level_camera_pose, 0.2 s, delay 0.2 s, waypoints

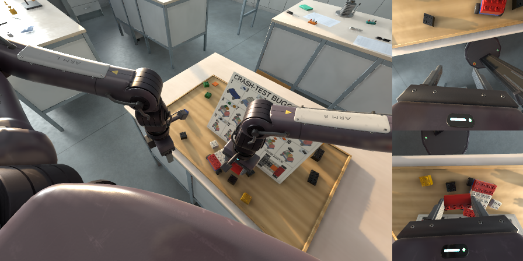R 148 576 228, 0 100 0, -76 0 65, 63. L -112 517 265, 0 100 0, 50 0 -87, 74. Base. Head 21 55. Camera 686, 0 83 56, 100 0 0
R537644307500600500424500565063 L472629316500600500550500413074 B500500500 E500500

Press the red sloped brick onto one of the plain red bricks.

R521645317500600500443500582051 L472630316500600500551500414074 B500499500 E499500
